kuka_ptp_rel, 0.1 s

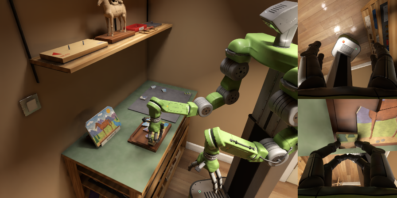R joints -6 -1 55 54 126 143 -101, 526 -141 871, -4 3 -100, -62 -79 0, 33, tips 18 -24 147, 18 26 147, -18 6 141, -18 -6 141. L joints -4 -47 75 90 108 161 -129, 357 181 908, 0 0 -100, 49 -87 0, 126, tips 18 74 147, 18 -74 147, -18 -74 147, -18 74 147. Torso joints 711. Base. Camera 714 683 1680, -14 -84 -52, -99 16 1

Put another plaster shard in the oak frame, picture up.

R: PTP_REL {A1 0.13, A2 0.25, A3 -0.53, A4 0.05, A5 0.35, A6 -0.46, A7 0.21}
R: GRIP(18.6)
